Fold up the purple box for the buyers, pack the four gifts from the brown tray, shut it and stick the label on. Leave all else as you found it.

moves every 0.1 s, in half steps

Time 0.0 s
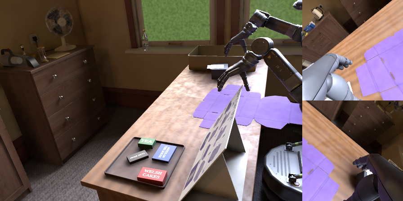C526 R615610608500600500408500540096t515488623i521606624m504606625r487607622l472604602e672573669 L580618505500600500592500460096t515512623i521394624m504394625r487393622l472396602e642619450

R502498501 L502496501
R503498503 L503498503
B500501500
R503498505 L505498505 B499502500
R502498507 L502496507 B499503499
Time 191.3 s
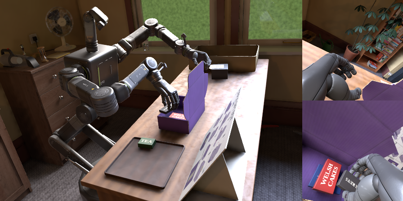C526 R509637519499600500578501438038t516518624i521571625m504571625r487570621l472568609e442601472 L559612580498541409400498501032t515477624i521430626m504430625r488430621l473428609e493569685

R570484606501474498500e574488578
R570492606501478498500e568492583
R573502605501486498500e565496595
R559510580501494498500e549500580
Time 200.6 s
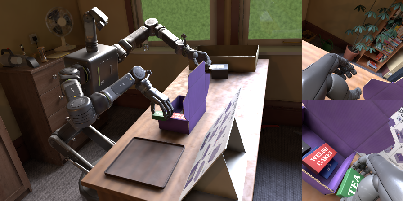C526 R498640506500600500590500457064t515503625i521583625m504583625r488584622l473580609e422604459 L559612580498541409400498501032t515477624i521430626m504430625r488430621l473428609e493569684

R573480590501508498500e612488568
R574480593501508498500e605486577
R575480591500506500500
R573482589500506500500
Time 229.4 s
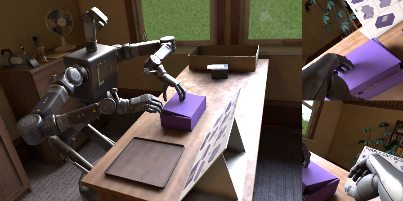C526 R491626490561573531578438491016t515531624i521563625m504562625r487563622l473565609e368614455 L512642541504599484412511547078t515498624i521408626m504403625r488407622l473408608e516591636

R505482483477474516500e525460486 L496520505m500504501l500498499
R506484487477472516500e534486491 L497518503m500505501
R504484493479474517500 L497518503m500506500
R502486499485482510500 L497510503m500507500l500500501
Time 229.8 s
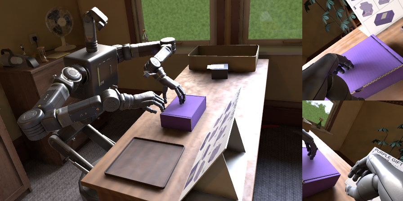C526 R492624486547584528584448514016t515531624i521563625m504562625r487563622l473565609e374609453 L512645541504599484412511547078t515498624i521408626m504403625r488407622l473406607e516593635

Lm500508500
Ll500501500
Lm500508501
L497498503t500497500i500501500m500506501r500502500l499503501
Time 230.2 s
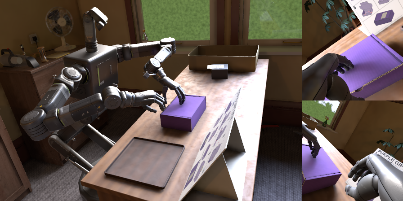C526 R492623486544585527585450519016t515531624i521563625m504562625r487563622l473565609e376610452 L512646541504599484412511547076t515498624i521408626m504406625r488407622l473410609e516593635

R499498502 L499474504t500491500i500507500m500509500r500508500l499507501
L499444504t500488500i500510500m500512500r500512500l499510500e498464506
L499422502t500488500i500510500m500512500r500512500e497452503
L498422501t500489500i500510500m500512500r500512500e496456501
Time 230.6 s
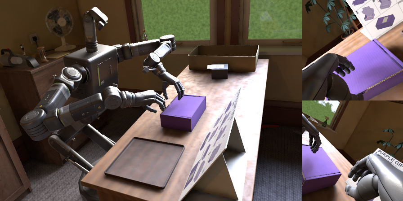C526 R492623486544585527585450519016t515531624i521563625m504562625r487563622l473565609e376610452 L512637542504599484412511547055t515487624i521417626m504418625r488418622l473421610e515588636

L499452502t500490500i500511500m500512500r500512500l499506499e498474501
L499480502t500491500i500512500m500511500r500511500l500504500
Lt500496500i500506500m500505500r500505500l500505500
L499498502t500497500i500506500m500504500r500503500l500505500
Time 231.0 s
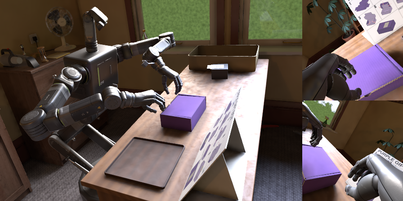C526 R492623486544585527585450519016t515531624i521563625m504562625r487563622l473565609e376610452 L512631541504599484412511547031t515477624i521430626m504431625r488431622l472426609e515584636

Lt500501500i500502500m500501500
Lt501494499i500506499m500503499 B500504500
Lt500499500i500502500m500501500 B500515500
Lt501492499i500505499m500502500 B500532500
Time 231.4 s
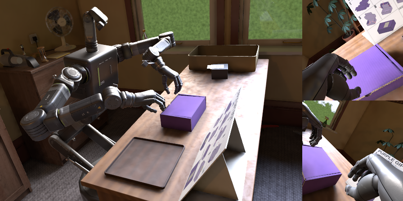C526 R492623486544585528585450518016t515531624i521563625m504562625r487563622l473565609e377610454 L512631542504599485412511547026t515474624i521434625m504433625r488432622l472430609e516584638

Lt500500501i500499500m500499500 B500546500
Li500498500 B500556500
Lt499503500 B500557501
B500552500
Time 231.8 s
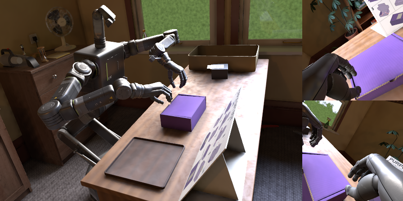C526 R502623508544586527585450519016t515531624i521563625m504562625r487563622l473565609e386610473 L522631563504599484412511547026t515473625i521433625m504433625r488432622l472430609e525584658

B500540500
B500525500
hold
hold
